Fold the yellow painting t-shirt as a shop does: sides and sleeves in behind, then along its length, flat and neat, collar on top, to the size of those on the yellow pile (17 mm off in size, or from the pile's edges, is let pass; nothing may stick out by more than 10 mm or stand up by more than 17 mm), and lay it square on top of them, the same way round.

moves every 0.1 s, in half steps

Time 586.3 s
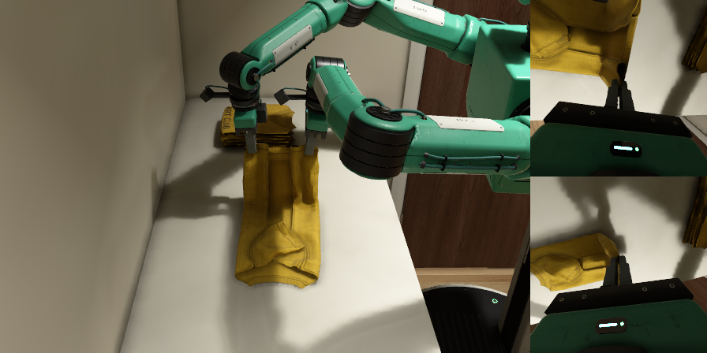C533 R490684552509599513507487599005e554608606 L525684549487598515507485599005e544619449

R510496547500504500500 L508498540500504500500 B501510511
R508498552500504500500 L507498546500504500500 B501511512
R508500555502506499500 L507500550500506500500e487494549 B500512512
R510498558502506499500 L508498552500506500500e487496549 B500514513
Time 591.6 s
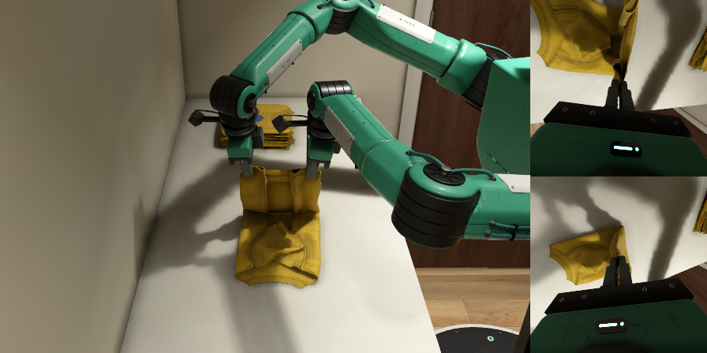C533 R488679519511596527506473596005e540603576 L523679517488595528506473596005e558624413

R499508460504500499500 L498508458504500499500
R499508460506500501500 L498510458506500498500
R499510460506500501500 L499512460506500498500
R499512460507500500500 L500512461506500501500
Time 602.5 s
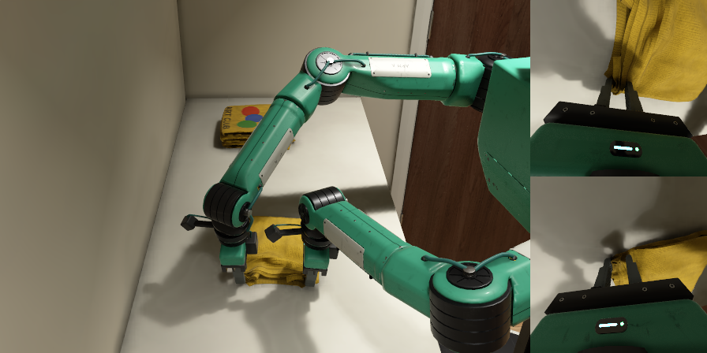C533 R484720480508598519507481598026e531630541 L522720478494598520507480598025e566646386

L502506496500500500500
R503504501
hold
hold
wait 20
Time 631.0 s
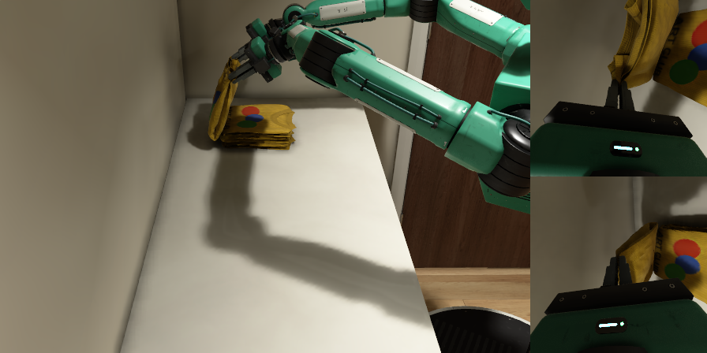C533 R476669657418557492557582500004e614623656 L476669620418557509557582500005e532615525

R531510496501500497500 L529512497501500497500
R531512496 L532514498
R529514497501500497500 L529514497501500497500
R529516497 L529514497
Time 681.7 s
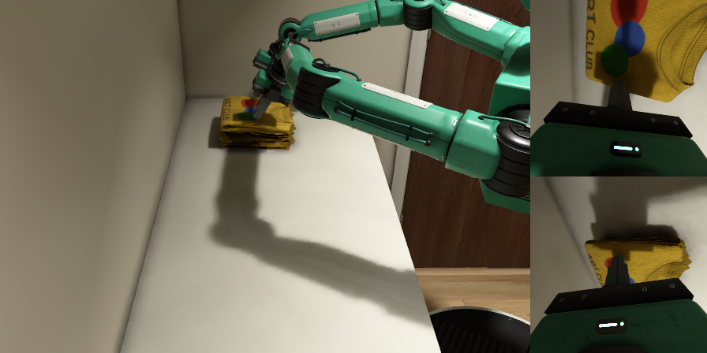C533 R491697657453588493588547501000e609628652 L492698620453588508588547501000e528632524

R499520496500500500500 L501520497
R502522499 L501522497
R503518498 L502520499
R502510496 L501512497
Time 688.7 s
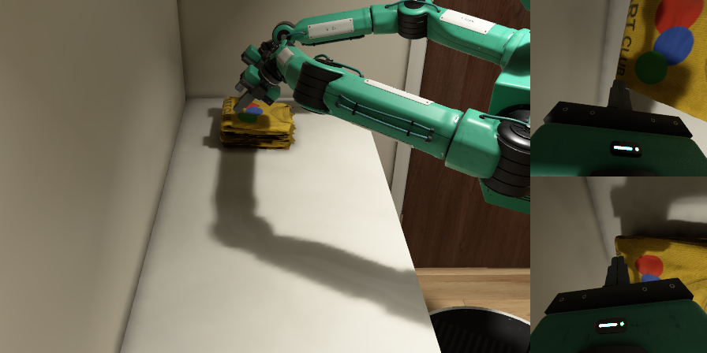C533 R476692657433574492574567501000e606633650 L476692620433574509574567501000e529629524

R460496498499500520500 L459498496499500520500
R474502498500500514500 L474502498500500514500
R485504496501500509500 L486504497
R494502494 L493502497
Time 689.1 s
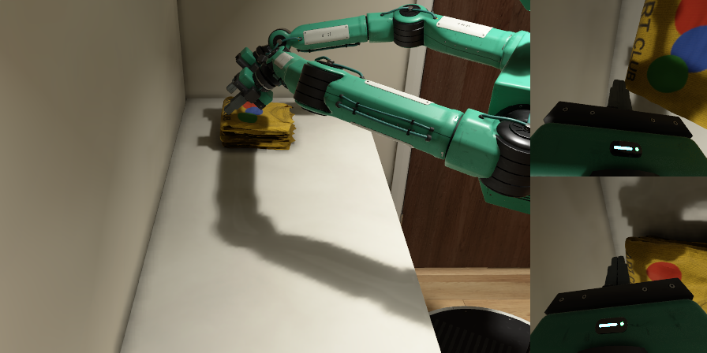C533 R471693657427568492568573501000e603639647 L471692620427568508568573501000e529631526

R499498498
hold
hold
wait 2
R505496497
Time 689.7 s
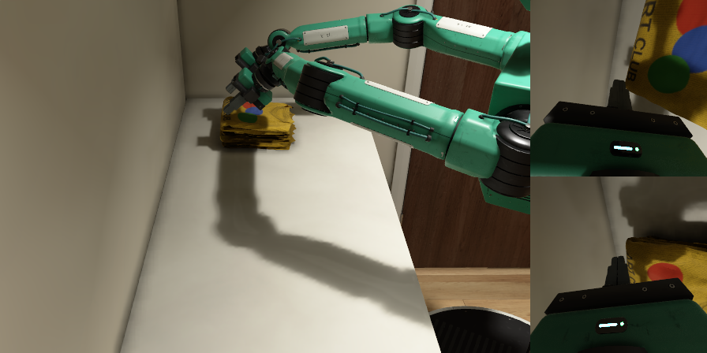C533 R470693657427568492568573501000e602639647 L471693620427568508568573501000e529631526

L502498496
hold
R502496496
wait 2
R501506497 L499508498
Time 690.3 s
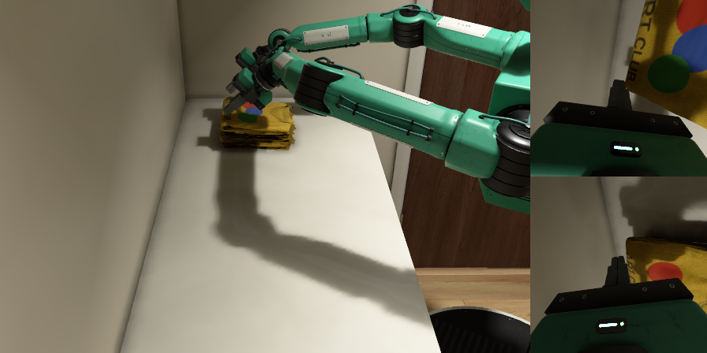C533 R470693657427568492568573501000e603639647 L471693620427568508568573501000e529631526

R497514499500502500500 L496518501499500503500
R497520499 L497522502
R500520500 L498520501
R501518497 L499518498
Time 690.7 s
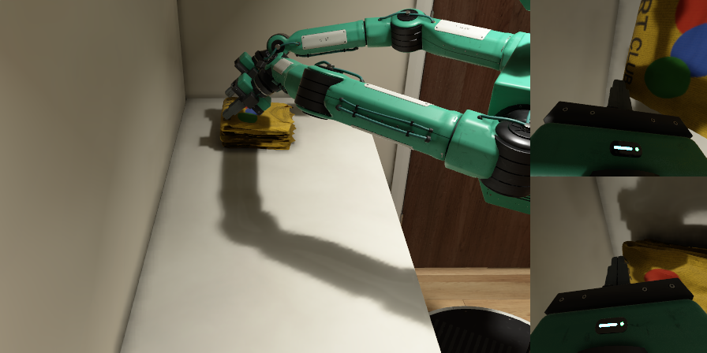C533 R469697658427568493568573500000e601642646 L470697620427567508568574500000e530634527

R499518496 L501518497
R499518496 L501518497
R501516497 L499518498
R503508498
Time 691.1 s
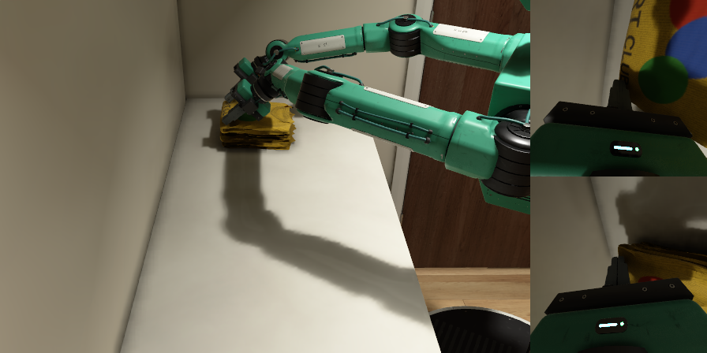C533 R469702657427568493568573500000e600645644 L469702620427567508568574500000e530637528

R503502498
L502498496
hold
hold
hold
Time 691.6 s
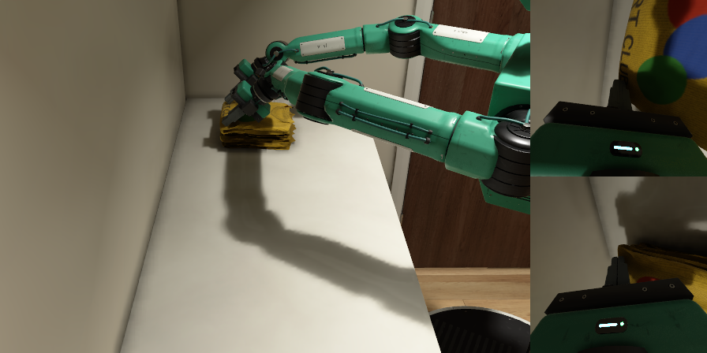C533 R469702657427568493568573500000e600646644 L469702620427567508568574500000e530637528

R503500498 L501500497
R503504498 L502504496501500497500
R502506496500498500500 L502508496
R502506496 L501508497
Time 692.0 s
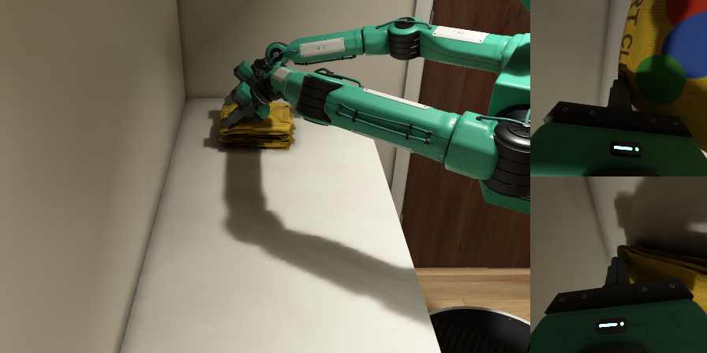C533 R469704657427568492568573501000e600647644 L469704620427568508569573501000e530638528

R502506496 L502506499
R502504496 L502504499
R502504496 L501504497
R503504498 L502504496
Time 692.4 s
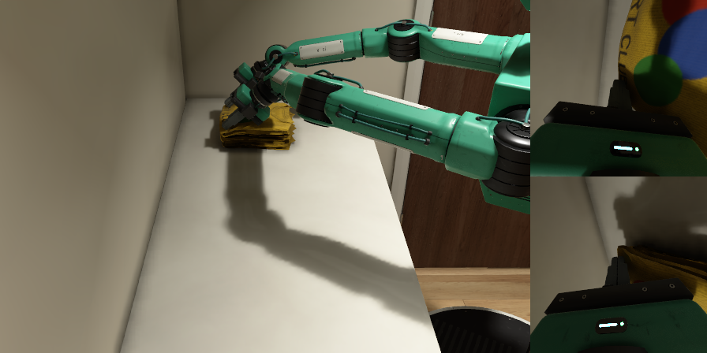C533 R469705657427568492568573501000e599648643 L469705620427568508568573501000e530639529

R503504498 L502504496
R503502498 L501504497
R504502495 L501504497
R504502495
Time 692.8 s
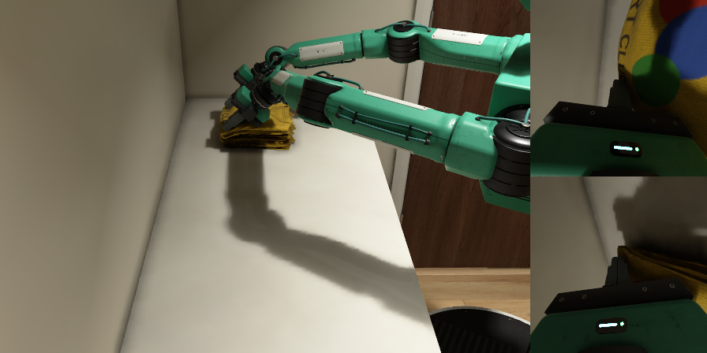C533 R469707657427568492568573501000e599649643 L469706620427568508568573501000e530640529

L503502498
R503498498
hold
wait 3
L501498497
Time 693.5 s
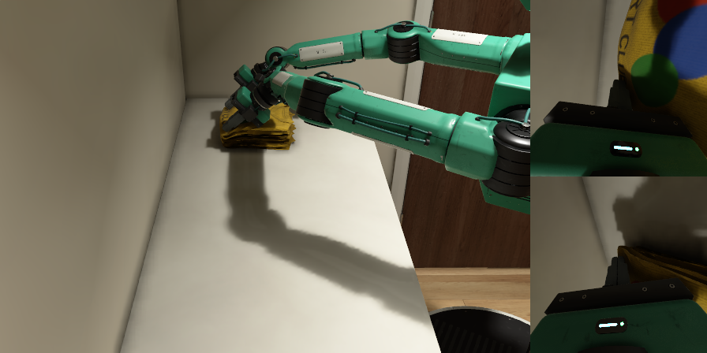C533 R469707657427568492568573501000e599649643 L469707620427568508568573501000e531640529

R503498498502502499500
R502500496 L499500496501500502500
R502500496
L501500497
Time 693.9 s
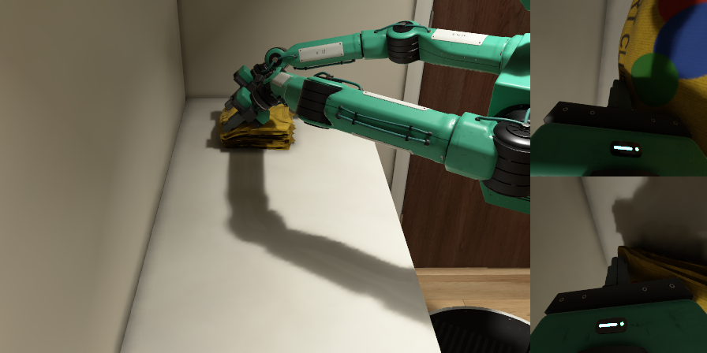C533 R469707657427568493569573501000e599649643 L469707620427568509568573501000e530640528

hold
hold
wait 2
R502490496 L502492496
R503482498498500501500 L503484498499500498500
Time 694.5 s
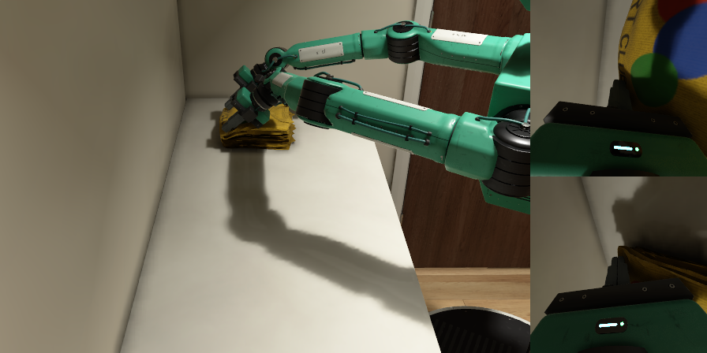C533 R469707657427568493568573501000e599649643 L469707620427568509568573501000e530640528

R503472498 L503472498
R505464497 L503464498
R506456494 L502458496
R506456494 L503458493
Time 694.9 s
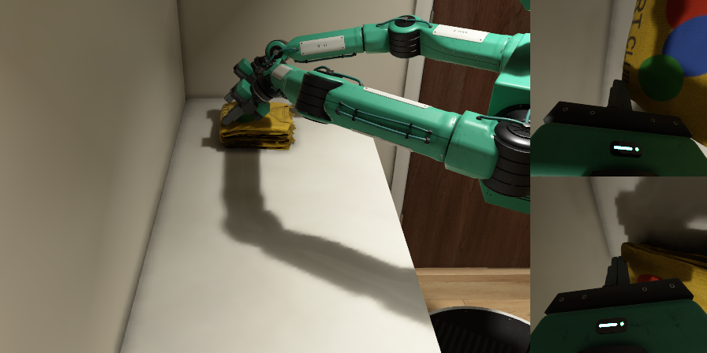C533 R469700657427568492568573500000e600645644 L469700620427568508568573500000e530636528

R506462494 L504462492
R506470491 L504470492
R504482492 L503482493
hold
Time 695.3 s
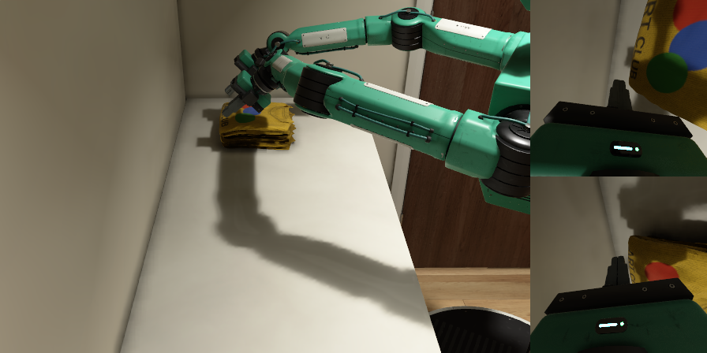C533 R469694657427568492568573500000e601640646 L470694619427568508569573500000e529632526

hold
L501498497
R505494497
R509490496502498499500 L508492497502500499500
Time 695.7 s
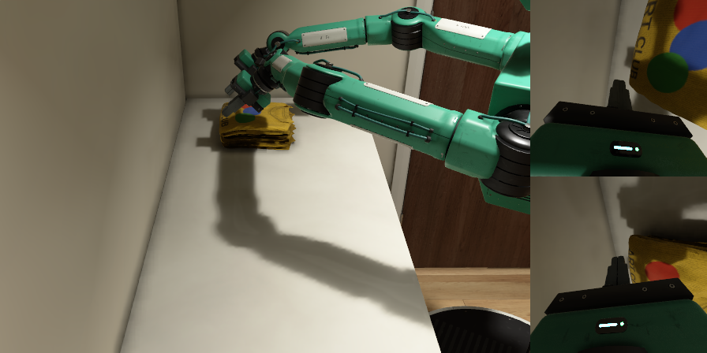C533 R469694656427568492568573500000e601640646 L470694619427568508569573500000e529632526

R519484497501498494500e500482500 L519486499502500496500
R537480497501500487500e513466508 L536480500501500490500
R552474499501500480500 L550478500499500481500
R562480502502500474500 L559480499499500474500
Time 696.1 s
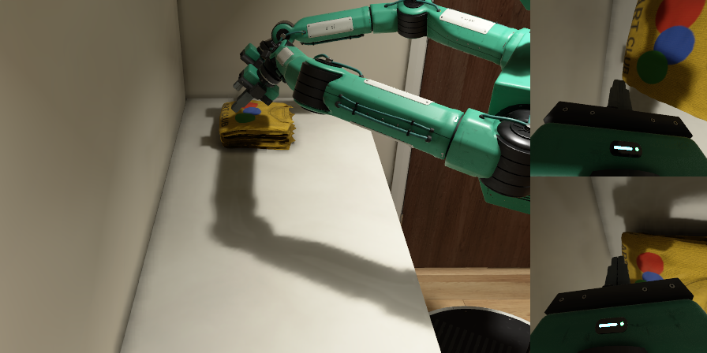C533 R478690657435576492576565501000e605633649 L478690620435575509576565501000e529629524

R564484503501500473500 L562484499500500471500
R565490500500500468500 L563490501502500470500
R565492500500500468500 L563494501500500468500
R562494499500500468500 L559496499500500471500
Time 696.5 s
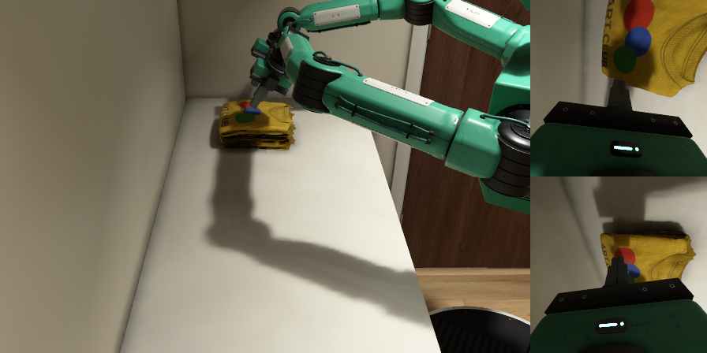C533 R491688658453588493588547501000e609624652 L492689620453588509588547501000e528628523

R558496500500500471500 L558498500501500473500
R551498497501500476500 L550498500501500476500
R542500498501500480500 L540498499501500480500
R529498497500500486500 L529500497500500486500
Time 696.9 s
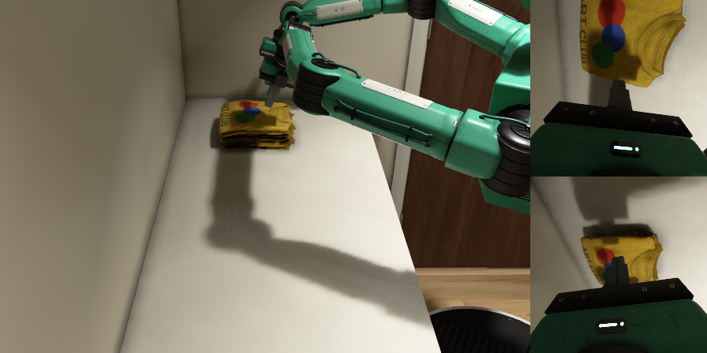C533 R501688658469595493595531501000e611620652 L502688621469594509595531501000e528629523

R519498497 L519500497
R511498498501500497500
hold
hold
hold
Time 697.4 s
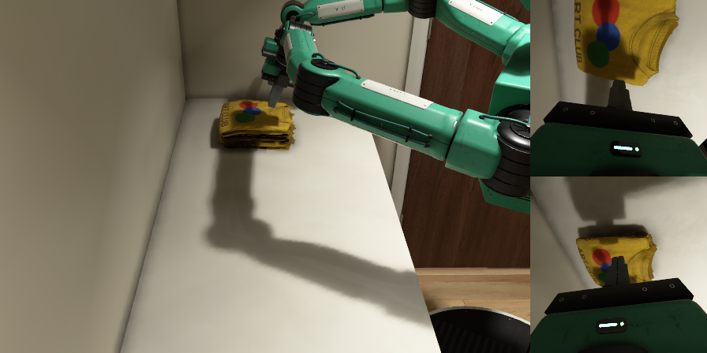C533 R503688658471595493596529501000e612619652 L503689621470595509595530501000e527629522

hold
R505494497499500498540 L508492497499500496540
R509490496499500496540 L515486497500502493540
R518480498498500494540 L519480497500502493540
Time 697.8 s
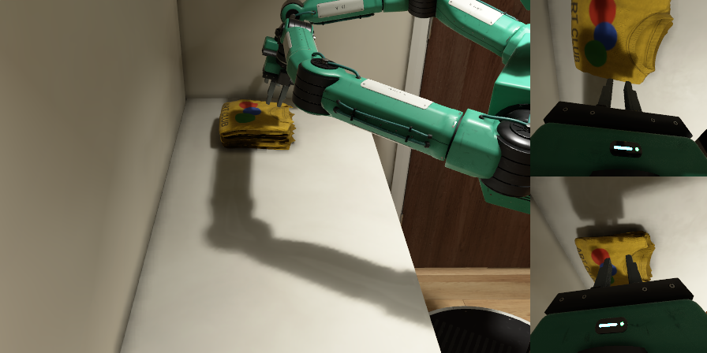C533 R504688658472596493596528501027e612619652 L505688621473596509596527501021e527629522

R524472496500500493540 L522474497502500492540
R529468497501500490540 L527468497501500490540e504488507
R529468497501500490535 L529466497499500491540e507484507
R528470498501500490500 L528468498499500491500
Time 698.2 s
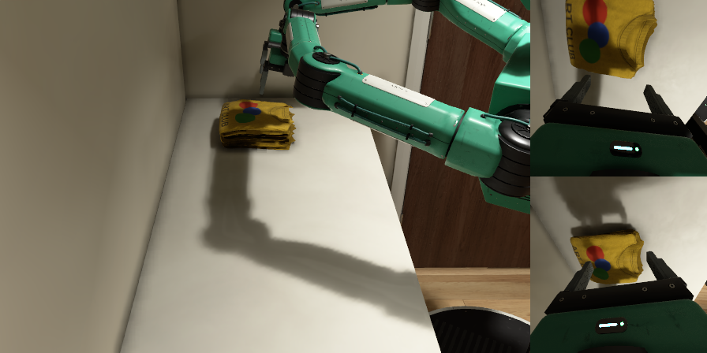C533 R510681658479598493598521501100e614615653 L511681621480598509598520501100e528625522

R525474498501500490500 L525476498501500490500
R517484496 L515484497
hold
hold
hold
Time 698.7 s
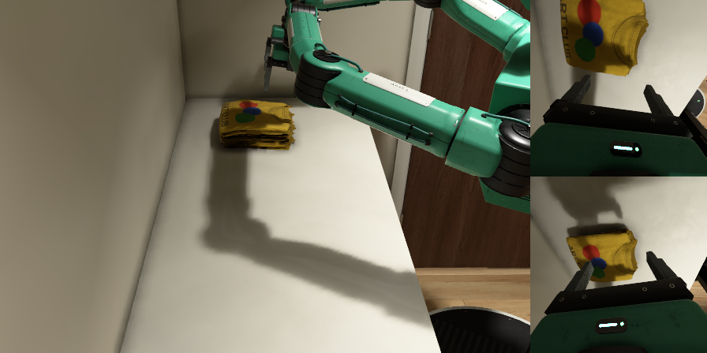C533 R512678658483598493599517501100e615612653 L513678621483598509599517501100e528624522

hold
R505490497 L505492497
R511480498 L509482496501500502500
R521466496501498502500 L520468494
R532456493 L530458492
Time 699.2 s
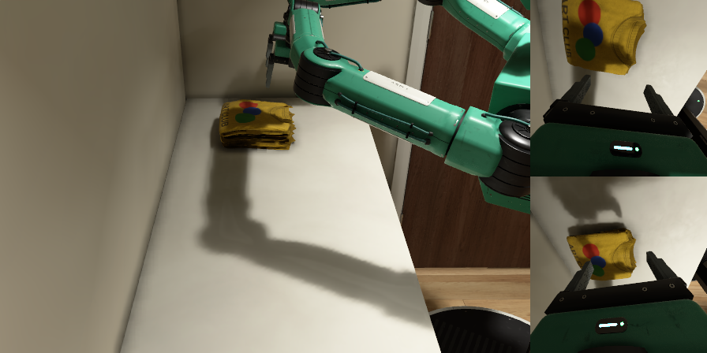C533 R514675658483598493598517501100e618610654 L515675621483598509598517501100e528622522

R538448492500500500500 L539452490
R542448491 L541446489
R539450490 L539450490
R538452492 L535452491
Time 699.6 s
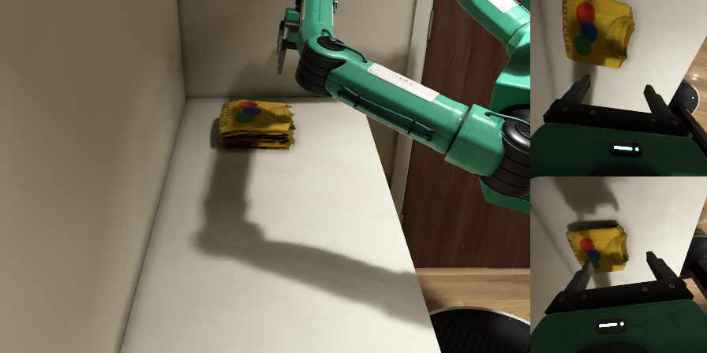C533 R523664656482598493598518501100e626603657 L523664619482598509598518501100e529616521

R530462492e523478502 L530462492
R522474493 L522474493
R510484493 L511486495
hold
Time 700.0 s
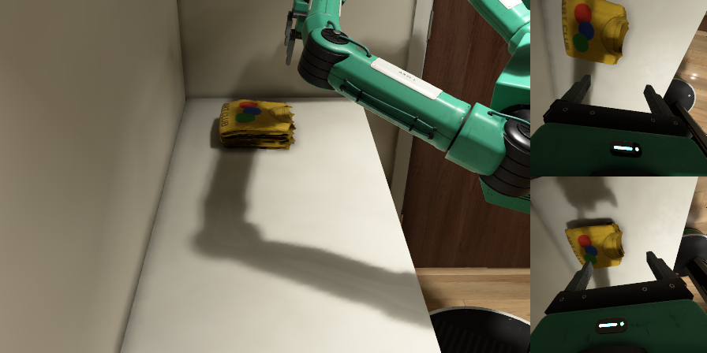C533 R527658655483598493598518501100e631599658 L528658618483598509598517501100e530613520

hold
hold
L502498496
hold
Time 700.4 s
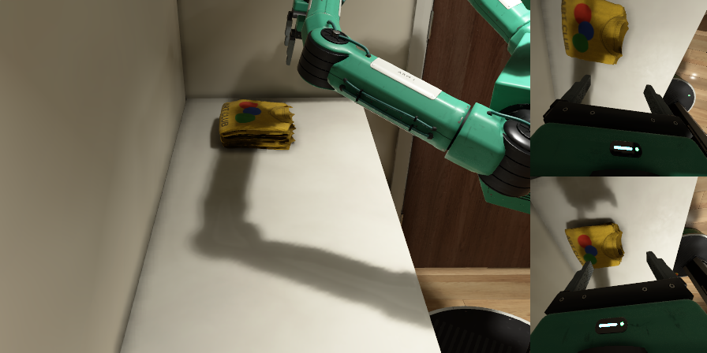C533 R527658656483598492598517501100e631599658 L528658618483598509599517501100e530613520

hold
hold
hold
hold
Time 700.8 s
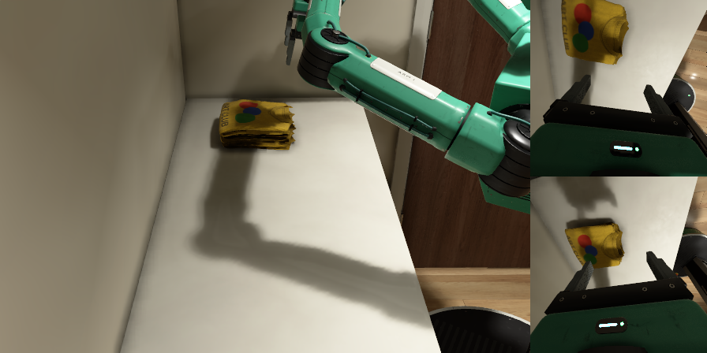C533 R527658656483598493598517501100e631599658 L528658618483598509599517501100e530613520

hold
hold
hold
hold
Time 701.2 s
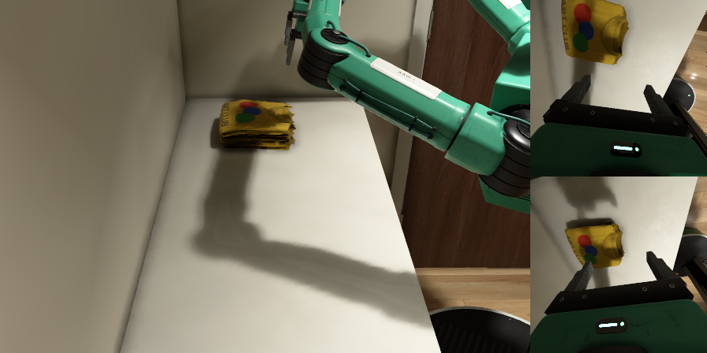C533 R527658656483598493598517501100e631599658 L528658618483598509599517501100e530613520

done
